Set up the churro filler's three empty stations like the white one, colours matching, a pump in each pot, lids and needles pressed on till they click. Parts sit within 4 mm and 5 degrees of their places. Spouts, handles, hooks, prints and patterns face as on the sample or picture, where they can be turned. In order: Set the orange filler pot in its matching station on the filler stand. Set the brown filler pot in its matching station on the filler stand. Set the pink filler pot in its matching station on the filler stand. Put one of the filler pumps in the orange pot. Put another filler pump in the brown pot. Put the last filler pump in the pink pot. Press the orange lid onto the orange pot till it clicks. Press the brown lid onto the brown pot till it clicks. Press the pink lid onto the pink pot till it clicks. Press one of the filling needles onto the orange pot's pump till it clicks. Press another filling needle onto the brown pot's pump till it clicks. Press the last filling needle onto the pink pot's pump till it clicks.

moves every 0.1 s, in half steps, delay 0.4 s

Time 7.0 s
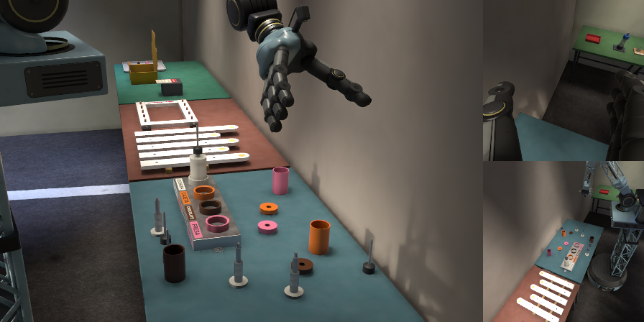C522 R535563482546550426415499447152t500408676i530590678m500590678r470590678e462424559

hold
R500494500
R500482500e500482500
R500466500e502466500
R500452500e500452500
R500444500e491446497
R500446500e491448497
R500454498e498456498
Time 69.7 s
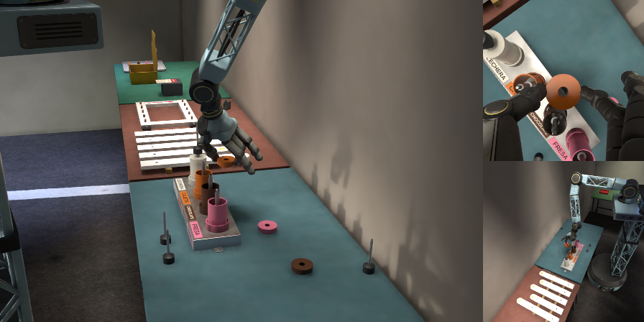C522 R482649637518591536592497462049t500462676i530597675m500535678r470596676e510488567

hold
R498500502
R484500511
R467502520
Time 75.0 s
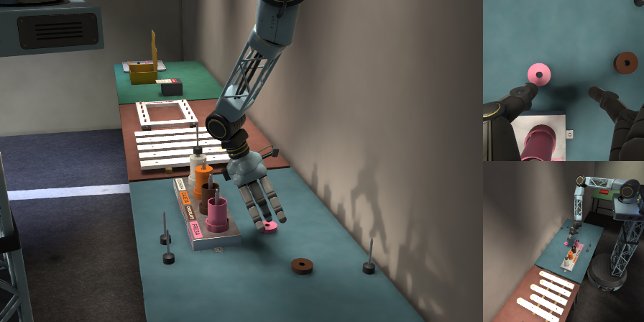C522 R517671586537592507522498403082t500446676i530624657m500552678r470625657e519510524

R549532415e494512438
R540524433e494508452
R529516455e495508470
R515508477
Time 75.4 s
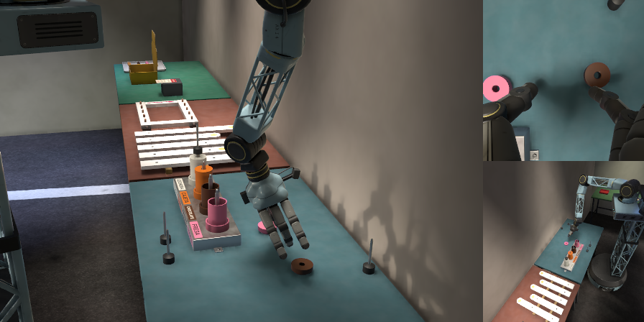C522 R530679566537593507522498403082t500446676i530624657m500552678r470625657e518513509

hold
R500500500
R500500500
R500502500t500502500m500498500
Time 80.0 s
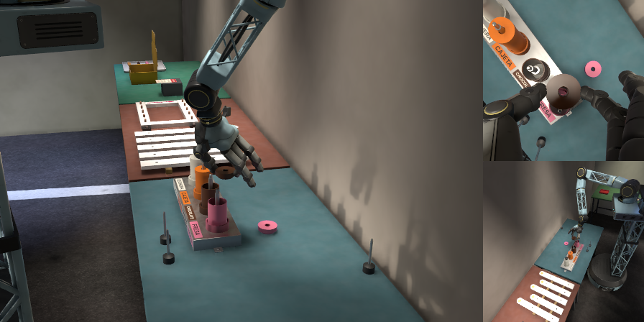C522 R486647603518592534592497460050t500462676i530594676m500535678r470594677e519490529

R456504556
R460508551
R471518535
R483524519
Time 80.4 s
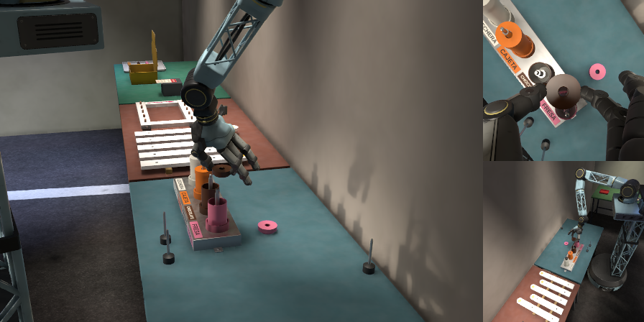C522 R480648611518592534592497460050t500462676i530594676m500535678r470594677e517490541

R495524505
R498522500e502526498
R500526500e503532493
R500530500
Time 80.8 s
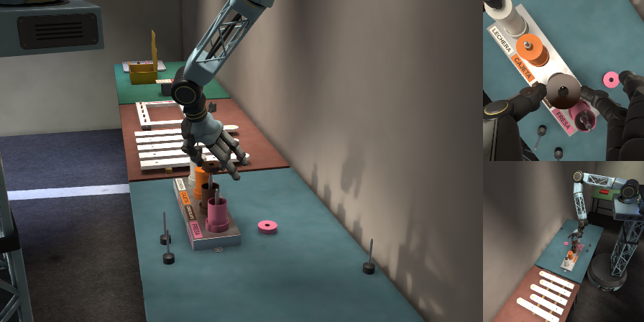C522 R474651619518592534592497460050t500462676i530594676m500535678r470594677e515495551

R500534500
R498536498
R500530500
R500526500
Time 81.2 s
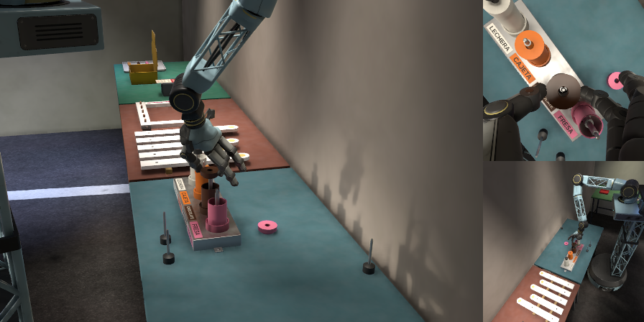C522 R474655619518592534592497460050t500462676i530594676m500535678r470594677e515500551

R500522500e499526496
R500522500
R502522498
R502526498
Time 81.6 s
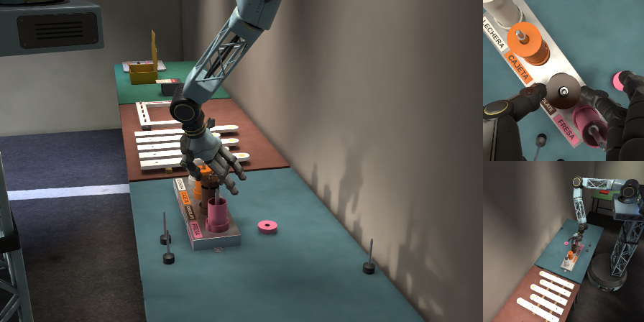C522 R473662619518592534592497460050t500462676i530594676m500535678r470594677e515506552

R502526498
R502526498
hold
hold
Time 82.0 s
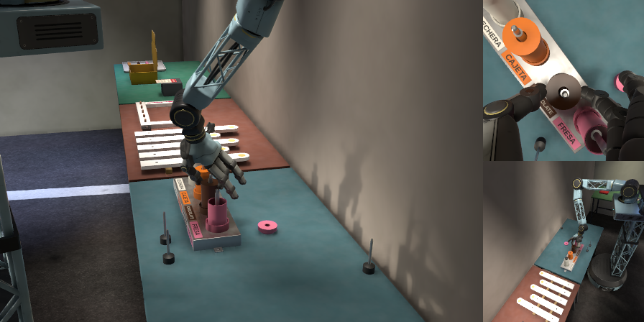C522 R473665619518592535592497460049t500463675i530594676m500535677r470594677e515509551

R502514498t500513497m500479495
R502504498t500499500m500499500
R502500498m500500501
R502496498
R500496498t500501500m500501500
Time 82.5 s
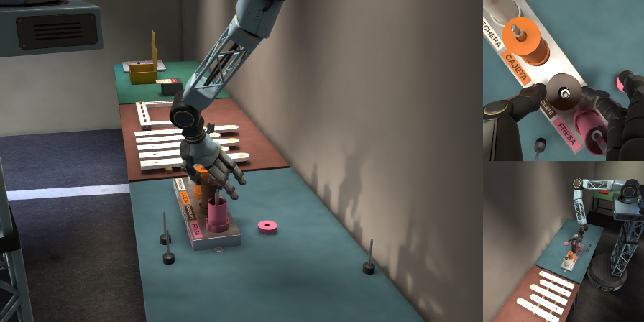C522 R473665619518592535592497460050t500462675i530594676m500536677r470594677e515509551

R500494500t500499500i500502499r500502499
R500488500t500496500i500506498m500504499r500506497e503492491
R506478501500502500500t500491501i500518491m500509500r500516491
R523470504500510500500t500486500i500520489m500511500r500517491
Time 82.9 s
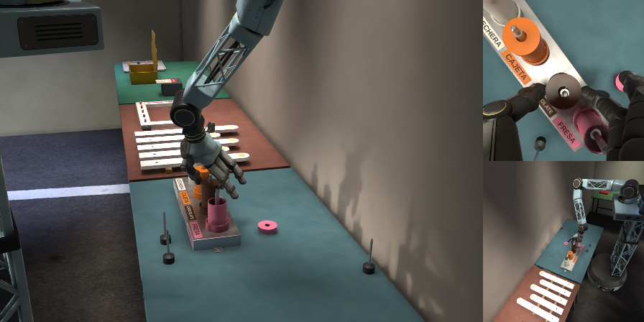C522 R473664619518592534592497460054t500460675i530594676m500538678r470594677e515508552

R544470511500520500500t500488500i500518488m500511500r500516490
R563484514500530502500t500493500i500514490r500515489e502484489
R571502511500538502500i500509492r500512491e504502485
R575512500500540500500i500506495e505516479
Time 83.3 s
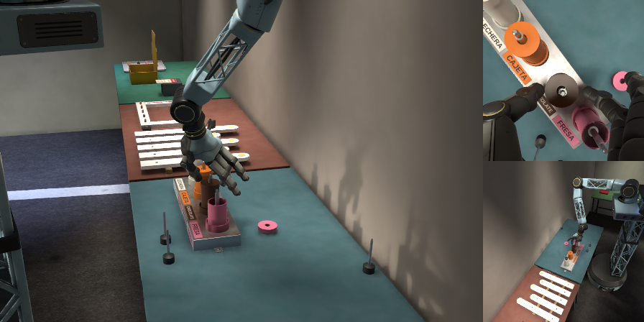C522 R476659620520592533590497456073t500451676i530612667m500547678r470610668e515504551

R573514486500542500500r500504496
R567518465500542500500
R565522449500538500500e508522452
R566542443500526500500e508532448
